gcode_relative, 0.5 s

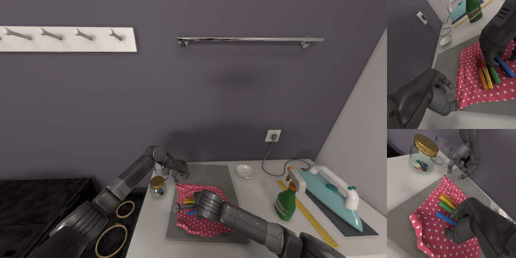R 439 -1 240, -3 0 -100, 99 16 -3, 14, tips 15 27 124, 15 67 126, 6 44 74, -10 40 66, -22 39 60. L 580 88 278, 0 -1 -100, -44 90 0, 18, tips 15 -24 124, 15 -70 125, 6 -44 74, -10 -40 66, -22 -39 60. Base. Camera 95 4 820, 89 4 -45, 4 -100 0

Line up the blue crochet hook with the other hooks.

T1 G91 G1 X3.6 Y-0.1 Z-1.4 A-0.4 B-1.5 C0.0 S2.6
T1 M100 (thumb) 0.0 6.5 0.1
T1 M100 (index) 1.6 -11.1 -0.8
T2 G91 G1 X0.0 Y0.0 Z0.0 A0.0 B0.0 C0.0 S17.8
